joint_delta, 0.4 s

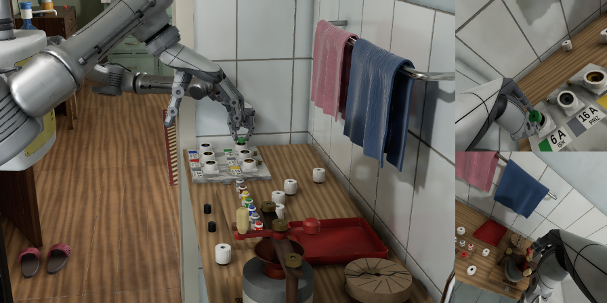R joints 68 82 -31 114 -99 92 -133, 537 -288 1168, 0 0 -100, 100 0 0, 104, tips 9 -10 133, 25 112 135, 7 113 135, -11 113 131. L joints 9 67 -13 105 49 -61 33, 597 549 849, -1 0 -100, -99 -12 1, 11, tips 15 -31 134, 16 -68 135, 7 -49 68, -12 -47 60. Torso joints 688. Base. Camera 625 -1321 1492, -4 94 -35, 100 4 0

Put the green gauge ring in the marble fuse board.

L496498501501494505502489t500489497i502510497m500500500r500500500 B500500500
